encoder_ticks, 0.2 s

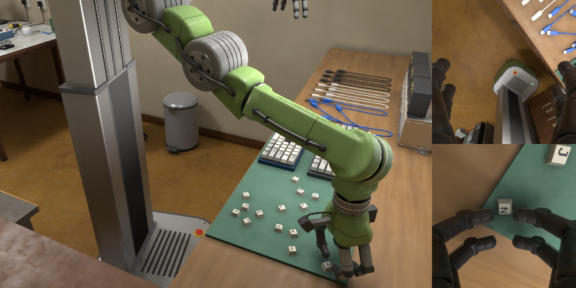R joints 27 34 14 30 155 91 13, 574 -432 820, 5 2 -100, -39 92 0, 20, tips 18 -18 131, 18 18 130, -18 18 131, -18 -18 131. L joints 39 -5 94 29 107 163 -168, 424 475 1116, 0 0 -100, 56 -83 0, 126, tips 18 74 147, 18 -74 147, -18 -74 147, -18 74 147. Torso joints 806. Base. Camera 429 -938 1378, -17 84 -52, 98 20 0
2350,2432,2212,2395,3815,3085,2196,20,18,-18,131,18,18,130,-18,18,131,-18,-18,131,2494,1986,3120,2381,3266,3899,139,126,18,74,147,18,-74,147,-18,-74,147,-18,74,147,806,0,0,2048

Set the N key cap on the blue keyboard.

2350,2436,2204,2391,3819,3075,2199,14,18,-12,131,18,13,130,-18,13,131,-18,-13,131,2494,1986,3120,2381,3266,3899,139,126,18,74,147,18,-74,147,-18,-74,147,-18,74,147,806,0,0,2048
